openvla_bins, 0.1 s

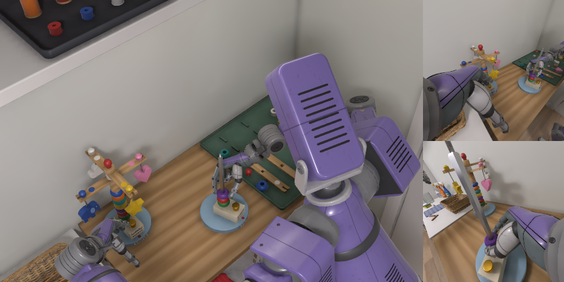R 35 156 1560, -25 97 4, -91 -25 34, 21, tips 15 21 124, 15 69 125, 7 45 63, -10 42 56. L -203 255 1262, 52 45 73, 35 66 -66, 96, tips 15 12 123, 21 -106 124, 4 -106 125, -13 -107 122. Base. Camera 1344, -6 -69 -72

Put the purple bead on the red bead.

128 128 128 128 128 128 16 128 123 129 128 133 129 128 128 128 128 128 128 128 128 128 128 128 128 255 128 128 128 128 128 128 128 128 128 128 128 128 128 128 128
